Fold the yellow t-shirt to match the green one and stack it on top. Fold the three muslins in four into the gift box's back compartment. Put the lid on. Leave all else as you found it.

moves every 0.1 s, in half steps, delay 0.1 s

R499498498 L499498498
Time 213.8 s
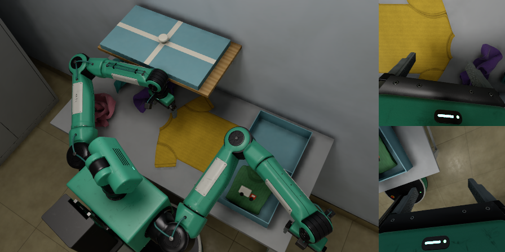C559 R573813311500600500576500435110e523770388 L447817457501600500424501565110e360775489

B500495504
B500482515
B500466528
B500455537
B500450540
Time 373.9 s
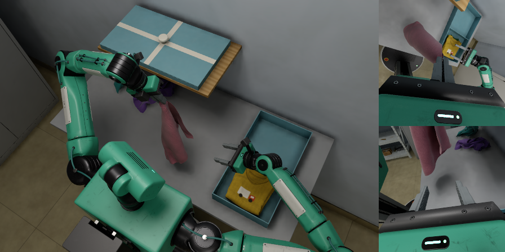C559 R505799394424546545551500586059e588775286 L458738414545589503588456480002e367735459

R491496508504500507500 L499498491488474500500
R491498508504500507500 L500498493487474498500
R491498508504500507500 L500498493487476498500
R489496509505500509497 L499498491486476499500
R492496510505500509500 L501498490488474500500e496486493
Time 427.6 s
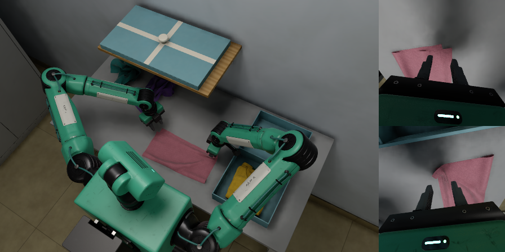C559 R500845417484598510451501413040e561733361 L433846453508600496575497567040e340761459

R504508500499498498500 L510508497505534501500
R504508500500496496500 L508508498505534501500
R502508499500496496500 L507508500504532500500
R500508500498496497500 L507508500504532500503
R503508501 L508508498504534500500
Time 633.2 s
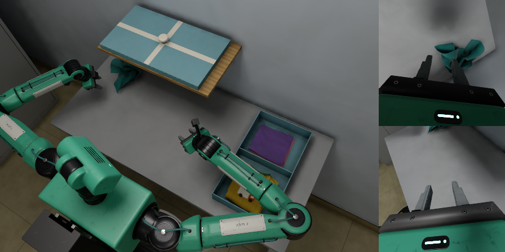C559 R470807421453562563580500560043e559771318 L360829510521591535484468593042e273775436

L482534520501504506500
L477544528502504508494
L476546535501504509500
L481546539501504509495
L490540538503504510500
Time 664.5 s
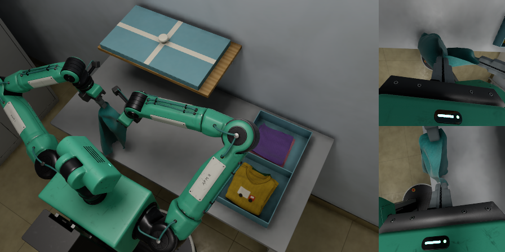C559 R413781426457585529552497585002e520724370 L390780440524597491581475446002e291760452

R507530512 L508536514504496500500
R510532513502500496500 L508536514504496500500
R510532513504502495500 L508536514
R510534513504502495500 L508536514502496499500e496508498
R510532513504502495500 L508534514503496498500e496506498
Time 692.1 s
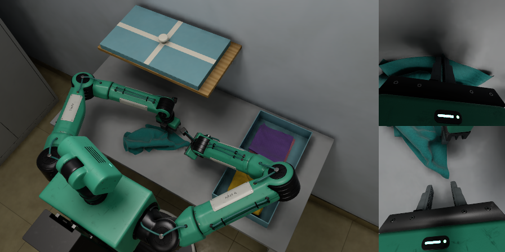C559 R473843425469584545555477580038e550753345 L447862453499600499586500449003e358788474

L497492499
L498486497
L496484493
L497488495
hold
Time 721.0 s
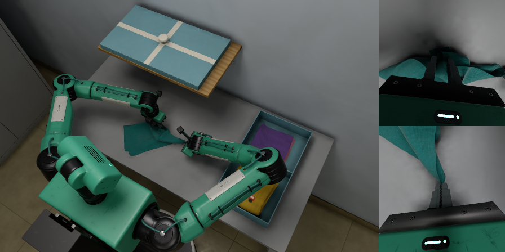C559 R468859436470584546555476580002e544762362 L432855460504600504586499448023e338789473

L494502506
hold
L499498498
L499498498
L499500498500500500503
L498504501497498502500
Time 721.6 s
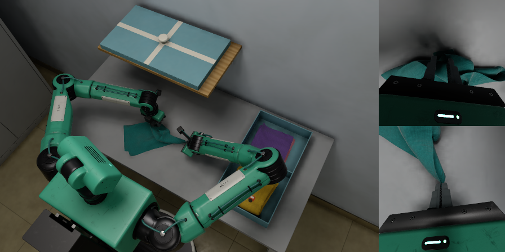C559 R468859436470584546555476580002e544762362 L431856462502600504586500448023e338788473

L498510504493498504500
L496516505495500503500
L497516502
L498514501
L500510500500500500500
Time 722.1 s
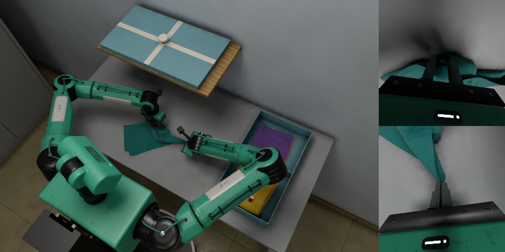C559 R468859436470584546555476580002e544762362 L430859463500600501586500449026e338790473

hold
hold
L499500498
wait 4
L499500498
L499502498
L499504498
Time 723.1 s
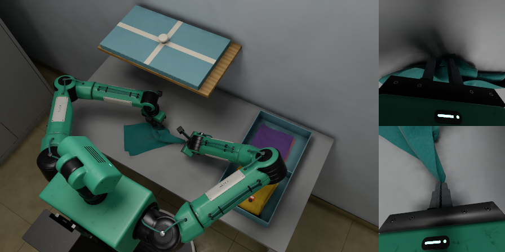C559 R468859436470584546555476580002e544762362 L430861463500600500586500449026e338790473

L499504498
L499504498
L499504498
hold
L499502498500500500494
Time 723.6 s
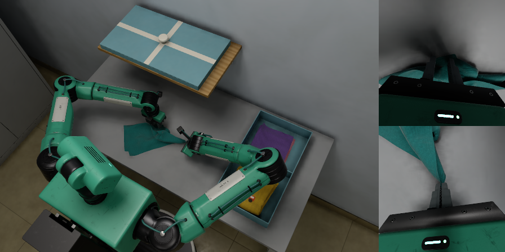C559 R468859436470584546555476580002e544762362 L430862463500600501586500449026e338791473

hold
hold
L499504498
L499504498500500500494
hold
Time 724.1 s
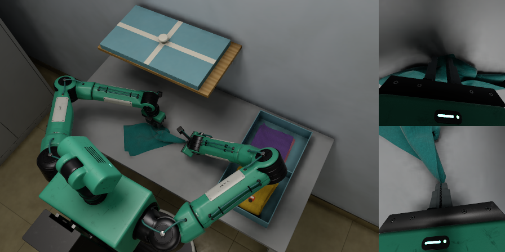C559 R468859436470584546555476580002e544762362 L430862463501600500586500449015e338791472

hold
hold
L497504499501500502485
hold
hold
hold
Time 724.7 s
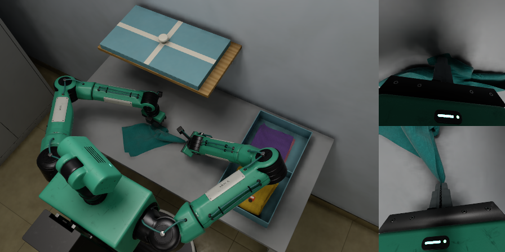C559 R468859436470584546555476580002e544762362 L430862463500600500586500449000e338791473

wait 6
L497500499
L497498499
L499496498
L499490498
L492482498
L483476498
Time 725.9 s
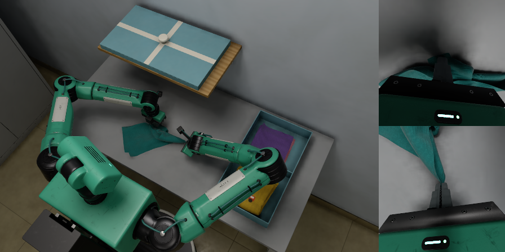C559 R468859436470584546555476580002e544762362 L430861463500600500586500449000e338791473

L486482499
L495492499
hold
hold
hold
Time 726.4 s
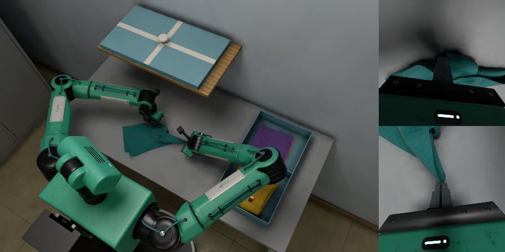C559 R468859436470584546555476580002e544762362 L427858463500600500586500449000e335789472

L505494497500500500520
L512488497498500501540
L519488496
L519494496500500500525
L514500496
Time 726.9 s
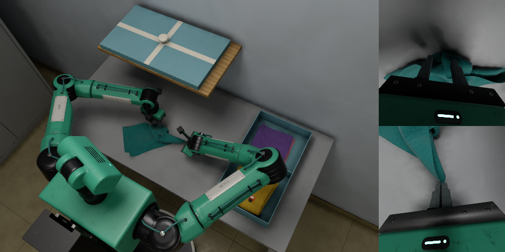C559 R468859436470584546555476580002e544762362 L431856463500600500586500449044e338789473

L510506497
L505512497
L501516497
L499514498
L499512498
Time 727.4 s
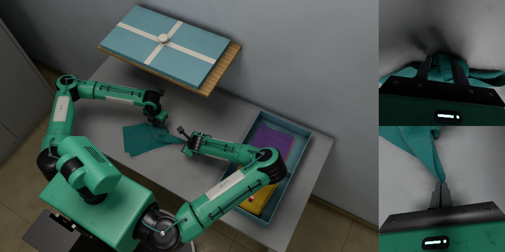C559 R468859436470584546555476580002e544762362 L432859462500600500586500449044e341790473

hold
hold
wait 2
L500502500
hold
L499504498
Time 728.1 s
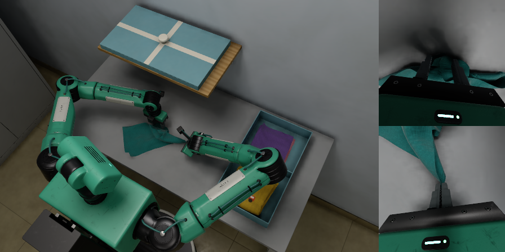C559 R468859436470584546555476580002e544762362 L432860462500600500586500449044e341791473

L499504498
L499504498
L499504498
L499504498
L499504498500500500490
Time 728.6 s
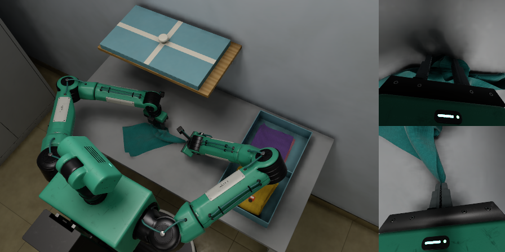C559 R468859436470584546555476580002e544762362 L432862462500600500586500449044e341792473

L499504498500500500490
hold
L497504499501500502503
L497504499501500502494
hold
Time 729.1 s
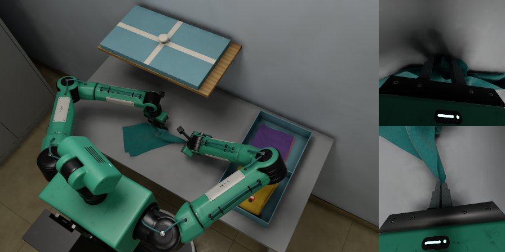C559 R468859436470584546555476580002e544762362 L432862462500600499586499449037e341792473

hold
hold
L497502499500500500490
L497502499500500500490
L499504498503500501493
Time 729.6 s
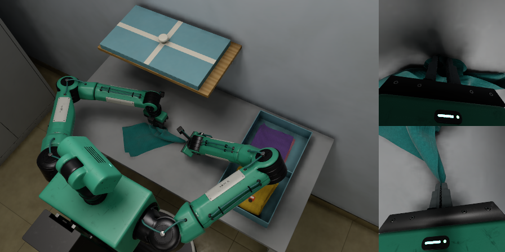C559 R468859436470584546555476580002e544762362 L432862462500600499586499449019e341792473

hold
hold
hold
L499504498500500500493
L499504498500500500493
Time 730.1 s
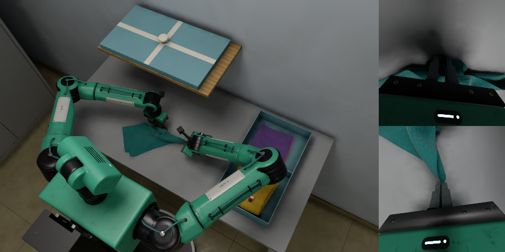C559 R468859436470584546555476580002e544762362 L433861462500600500586500449010e341792473

L499504498500500500495
L499502498
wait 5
L499498498
L499496498
L497490499
L487482498
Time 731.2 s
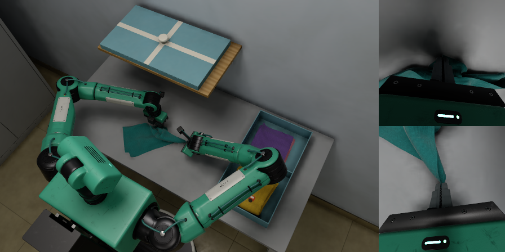C559 R468859436470584546555476580002e544762362 L432861462500600500586500449002e341792473

L480476498
L485482497
hold
L499498498
hold
R499498498
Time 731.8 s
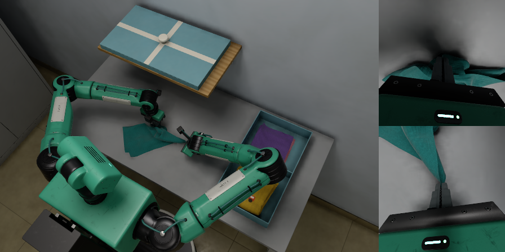C559 R468859436470584546555476580002e544762362 L430858462500600500586500449002e337790473

R501492497497500499500e498494501 L495492496502500499500
R500482496493500500500e495484503 L489484493505500497500
R497472495489498497500e493476504 L482476490510500494500
R495464491486498496500e496478500 L479470487512500493500
R494460490486498496500e500482496 L478468485513500495500
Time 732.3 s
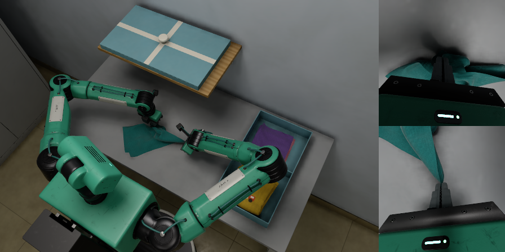C559 R468855435471587540554481582002e543759362 L427854461503600505586500449002e334788472

R495458487486498496500e496480498 L479464484513500495500
R494460485494500497500e497476495 L480462482510500494500
R490460483502500496500 L479462480507500496500
R488462479505500497500 L479462480505500497500
R488462475505502497500 L480462482505500497500
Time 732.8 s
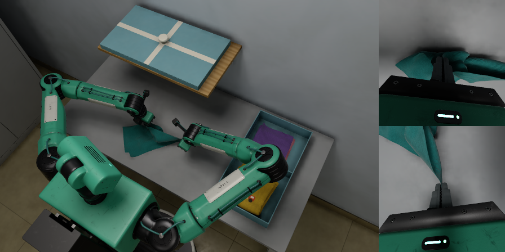C559 R466844431473590535553484583002e543752360 L421845457508599514586500449002e327784471

R484462472505502497500 L482462481505500497500
R484462472505502497500 L482462478505500497500
R485462474505500497500 L482460478505500497500
R485462474505500497500e497474488 L483460480505500497500
R487462473e494474490 L485460479
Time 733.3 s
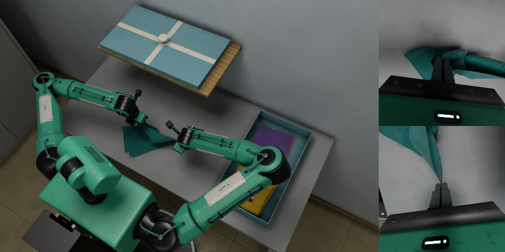C559 R462834425476589539554478581002e543746355 L416834452512597519586500449002e322780470

R485460474e496474486 L484460477
R486462476e498476485 L486460476
R487462478e498476485 L486462476
R488460475e497476483 L486460476
R486460476e497476483 L484460477
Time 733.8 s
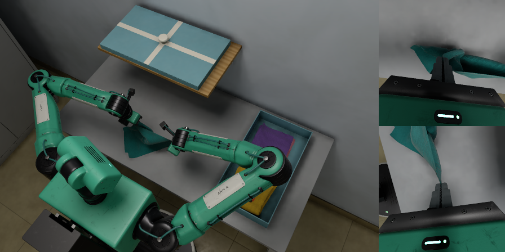C559 R458824419477589540554477581002e542739351 L412824446512597520586500449002e319775469

R486460476e495476484 L484460477
R487460478 L487460478
R487462478 L487462478
R490466478 L488464479
R492472482 L490472483
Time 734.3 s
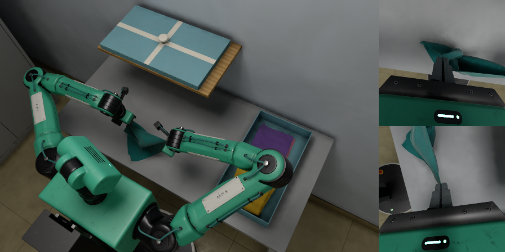C559 R455813413477589540554477581002e541732346 L408813440512597520586500449002e318770468

R494478485 L495478487
L498488492
hold
hold
R499498498502500499500
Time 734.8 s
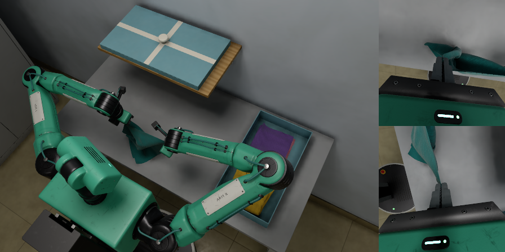C559 R454810411477589540554477581002e541730344 L407810438512597520586500449002e318767468

hold
hold
hold
R502506503 L502506503502500499500
R504514507502502499500 L504514507
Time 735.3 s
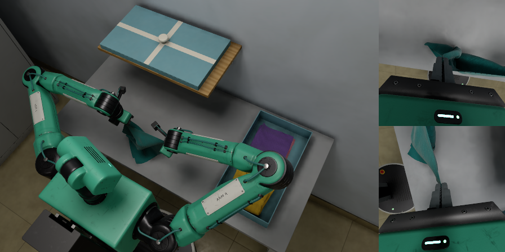C559 R453810411477588541554477581002e541729344 L407810438512597520586500449002e318767468

R507522512503502498500 L507522512503500498500
R512528516 L510528517505500497500e500512500
R513532518503500498500e503518517 L511532519506500499500
R514534520505502497500e502520520 L512534521504500500500
R514534520505502497500e502522520 L514534520505500497500
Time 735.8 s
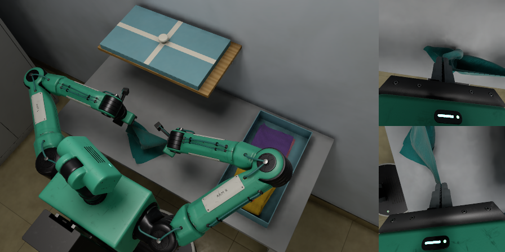C559 R456817415479588543554474580002e541733348 L410818443513596524586501449002e318770468

R512536521503502498500e504526519 L512534521
R512534521503502498500e504526519 L512534521503500498500
R513534518e505528516 L512534521503500498500
R513534518e505526516 L511534519502500499500
R513536518498498501500e504526514 L511534519498500501500
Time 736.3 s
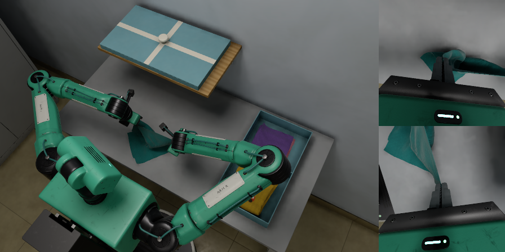C559 R460827421481587545555471579002e542740353 L413827449515595527586501449002e318776469

R513536518e504526514 L513534518497500502500
R513536518498500504500e503524512 L513536518497500502500
R513536518e501522513 L513536518497500502500
R511534519497500502500e500524516 L511534519
R511534519 L511534519498500501500
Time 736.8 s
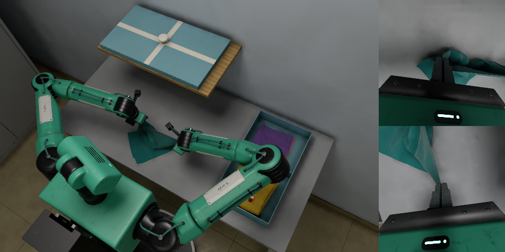C559 R463838427479588543555474580002e543746356 L417838455513596523586501449002e320780469

R511534519497498502500 L511534519497500502500
R513534518495498503500 L511534519495500503500
R513532518495498503500 L513532518493500504500
R513532518493498504500 L511532519493500504500
R513532518491498505500 L511534519491500505500
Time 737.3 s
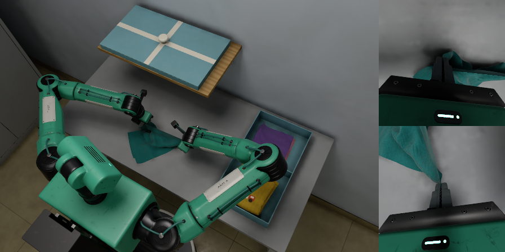C559 R467847433476589538554480582002e542752360 L420847461510598519586500449002e323785470

R511532519491500505500 L511534519491500505500
R511532519493500504500e494520517 L511534519491500505500
R513528518493498504500e495520515 L511532519493500504500
R512524516493498504500e496526514 L510528517493500504500
R508520514495498503500e501526509 L508522514495500503500
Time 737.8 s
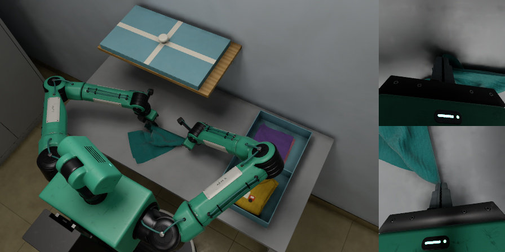C559 R470856438471591531553489584002e541757364 L423857466506599511586500449002e328789471

R508514509497498502500e500522507 L505514509497500502500
R504508502e499512505 L502506503
hold
hold
hold
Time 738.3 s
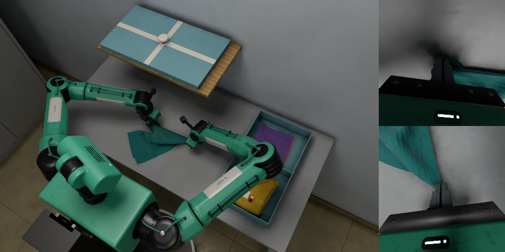C559 R471859440470591528553491585002e541761366 L425860468505600508586500449002e330790471

hold
L499498498500500500514
hold
hold
hold
R499498498
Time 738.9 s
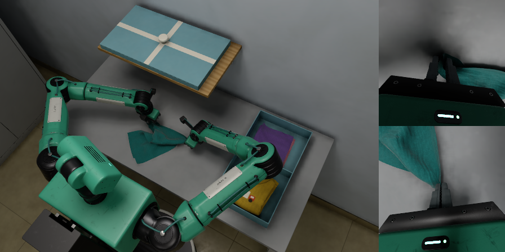C559 R471859440470591528553491585002e541761366 L424860468505600508586500449016e330790471

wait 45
L501498497500500500514
L499498498
L498498501500500500510
L497494499
L499484498
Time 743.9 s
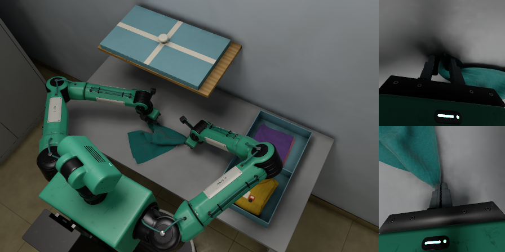C559 R471859440470591528553491585002e541761366 L424860469505600508586500449032e330790471

L502476496
L506474494497500502500
L515478486495500503500
L529480478493500504500
L538486473493500504500
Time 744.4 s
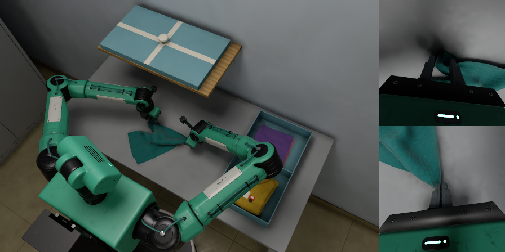C559 R471859440470591528553491585002e541761366 L426855467503600505586500449032e331788472

L538494473495500503500
L531500473497500502500
L528504472497500502500e540502505
L523506475
L517506481498500501500
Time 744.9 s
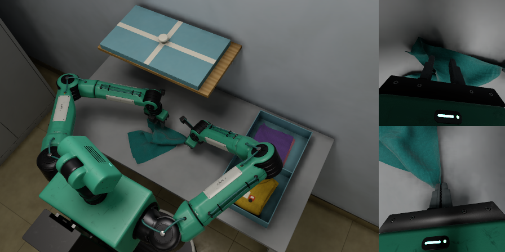C559 R471859440470591528553491585002e541761366 L435854460500600501586500449032e342789473

L509504488
L503502494
hold
hold
L499500498500502500500
L506506499500508500500
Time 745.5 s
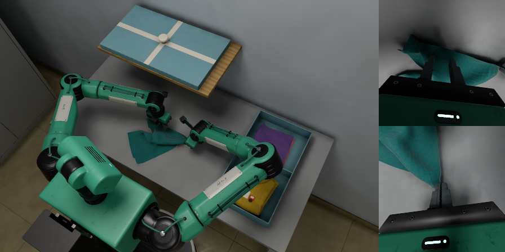C559 R471859440470591528553491585002e541761366 L437855458500600500586500449032e346789474

L514512501500512500500
L514516501498516501500
L513516502497516502500
L507514500498510501500
R499498498500500500514 L503512501
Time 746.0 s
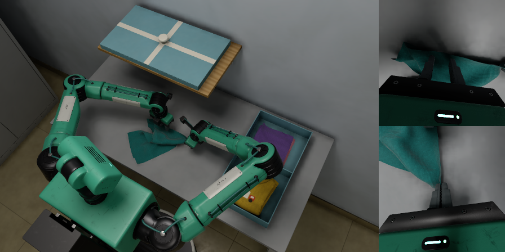C559 R471859440470591528553491585002e541761366 L440859458499600498580500440032e349791473

L501508497
R499498498500500500510 L501506497
hold
R501498497500500500504 L499500498
R502494496
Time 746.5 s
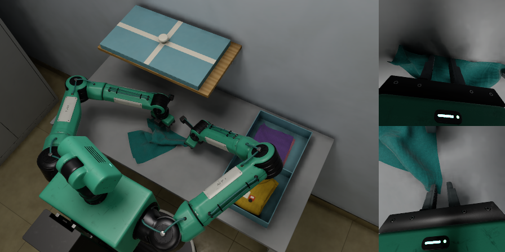C559 R471859440469591528553491585022e541761366 L441862458499600499579500438032e350793473

R501486495500500500506
R505474493
R507464489500500500506
R506454483e511474475
R502446476e508466474
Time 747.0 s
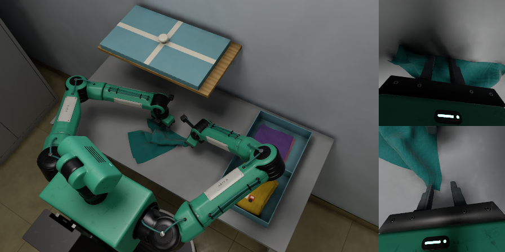C559 R472854439469591528553492585038e543759363 L441862458499600498579500438032e350793473

R495446468
R491450466
R490464471
R492480479500500500503
R496492489
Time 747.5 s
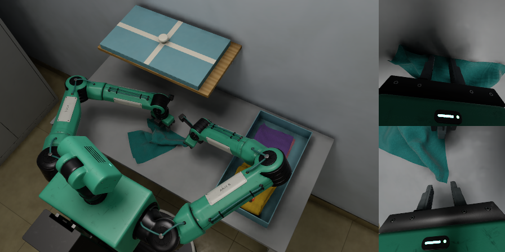C559 R472841432469591528553491584038e545750355 L441862458499600499579500438032e350792473

hold
hold
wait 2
L499500498
L499502498
L499504498
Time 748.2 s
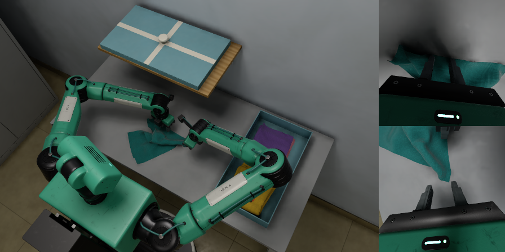C559 R471841431469591528553492585041e545750354 L441862458499600499579500438032e350792473

L499506498
hold
hold
hold
hold
L499506498500500500494
